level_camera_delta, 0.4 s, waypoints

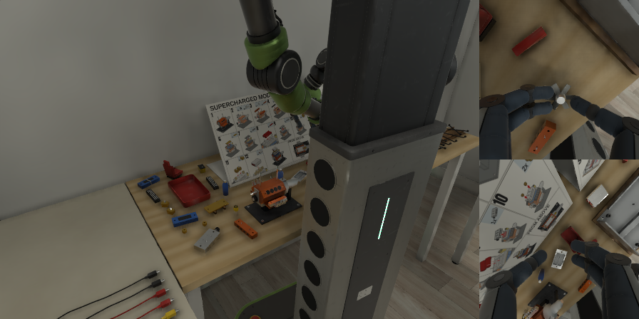R 235 470 1078, 5 100 2, 97 -4 -25, 34, tips 0 -26 146, 12 25 147, -12 25 147. L 338 614 914, 0 100 0, 91 0 -43, 21, tips 0 23 129, 12 -15 130, -12 -15 130. Base. Camera 1421, -1 50 87, 100 3 0

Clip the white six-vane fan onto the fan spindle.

R500500500500500500499t500500500i500500500m500500500 L475499520505506496485t500495498i500504499m500504498 B500500500
